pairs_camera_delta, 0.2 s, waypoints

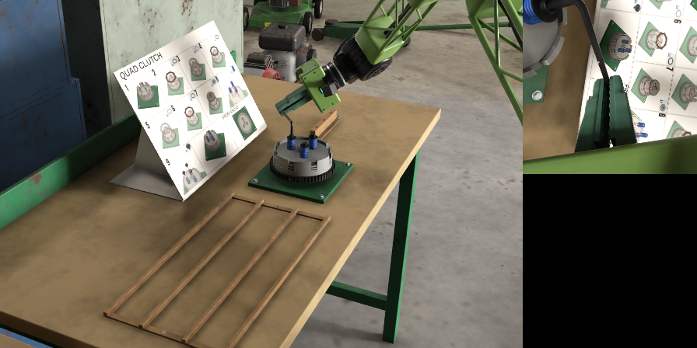R 33 -141 1625, -85 52 10, -48 -68 -55, 4. Base. Camera 765, 1 -88 -47

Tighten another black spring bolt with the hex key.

position x=+18 y=-3 z=+5 rotation rx=-0.6 ry=+10.8 rz=+5.2 grip=-4 | base forward=+0 left=+0 turn_left=+0.0
